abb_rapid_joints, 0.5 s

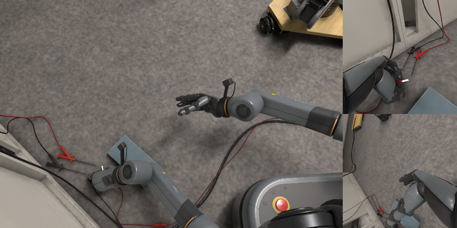R joints 47 -12 -61 36 -108 20 -92, 476 369 200, -15 97 -17, 66 -3 -75, 96, tips 17 -13 122, 29 106 123, 6 107 125, -18 107 121. L joints -10 13 26 66 -33 -47 117, 307 661 17, 33 20 -92, 42 -91 -5, 0, tips 17 -33 108, 25 -54 109, 6 -44 68, -13 -42 61. Torso joints 50. Camera 105 436 1074, 37 -4 -93, -6 -100 2
T_ROB_R: MoveAbsJ [47.4,-12.3,-61.0,36.3,-108.5,20.3,-91.6], vmax, fine, tool0;
T_ROB_R: g_MoveTo 96.0;
T_ROB_R: Set_thumb [16.9,-12.7,121.9];
T_ROB_R: Set_index [29.1,106.0,123.5];
T_ROB_R: Set_middle [5.6,107.0,124.6];
T_ROB_R: Set_ring [-18.0,106.8,121.1];
T_ROB_L: MoveAbsJ [-10.0,12.8,26.1,66.5,-33.5,-47.0,116.9], vmax, fine, tool0;
T_ROB_L: g_MoveTo 0.0;
T_ROB_L: Set_thumb [17.3,-33.0,107.5];
T_ROB_L: Set_index [24.6,-54.1,109.2];
T_ROB_L: Set_middle [5.6,-43.9,67.9];
T_ROB_L: Set_ring [-13.4,-41.6,60.6];
Set_torso [50.4];

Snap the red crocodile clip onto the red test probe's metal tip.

T_ROB_R: MoveAbsJ [47.5,-12.4,-61.0,36.2,-108.6,20.3,-91.4], vmax, fine, tool0;
T_ROB_R: Set_thumb [16.8,-12.7,121.9];
T_ROB_R: Set_index [29.1,105.9,123.5];
T_ROB_L: MoveAbsJ [-15.4,14.4,24.2,78.2,-16.2,-48.4,97.3], vmax, fine, tool0;
T_ROB_L: g_MoveTo 0.4;
T_ROB_L: Set_thumb [17.7,-36.7,106.3];
T_ROB_L: Set_index [24.6,-51.0,107.2];
T_ROB_L: Set_middle [5.6,-43.9,67.2];
T_ROB_L: Set_ring [-13.4,-41.6,60.0];
